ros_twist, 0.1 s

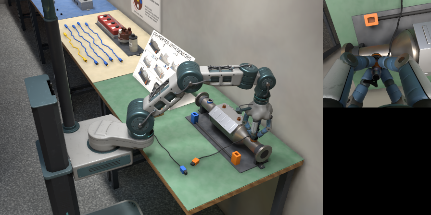R 638 -280 140, 0 0 -100, 75 66 0, 18, tips 0 -18 159, 16 0 159, 0 19 160, -18 0 159. Base. Camera -210 -1246 1118, 33 75 -57, 92 -40 0

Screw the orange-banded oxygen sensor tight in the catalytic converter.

twist: {linear: {x: 0.000, y: 0.000, z: 0.000}, angular: {x: 0.00, y: 0.00, z: 0.00}}
gripper: {position: 0.000}
thumb: {thumb_x: 0.000, thumb_y: 0.119, thumb_z: -0.081}
index: {index_x: -0.164, index_y: 0.000, index_z: -0.142}
middle: {middle_x: 0.000, middle_y: -0.164, middle_z: -0.143}
ring: {ring_x: 0.161, ring_y: 0.000, ring_z: -0.138}
cmd_vel: {linear: {x: 0.000, y: 0.000}, angular: {z: 0.00}}
